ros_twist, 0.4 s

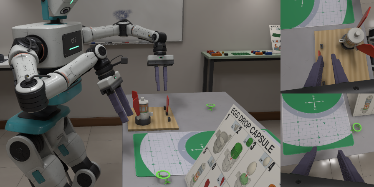R 440 -224 166, 42 -1 -91, -3 -100 0, 60. L 516 190 160, 11 -37 -92, -95 -31 1, 24. Base. Camera 715 -1294 589, -20 94 -29, 98 20 -1

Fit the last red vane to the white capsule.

right_twist: {linear: {x: 0.000, y: 0.000, z: 0.000}, angular: {x: 0.00, y: 0.00, z: 0.00}}
right_gripper: {position: 0.060}
left_twist: {linear: {x: 0.059, y: 0.026, z: -0.016}, angular: {x: -0.03, y: -0.02, z: -0.13}}
left_gripper: {position: 0.024}
cmd_vel: {linear: {x: 0.000, y: 0.000}, angular: {z: 0.000}}
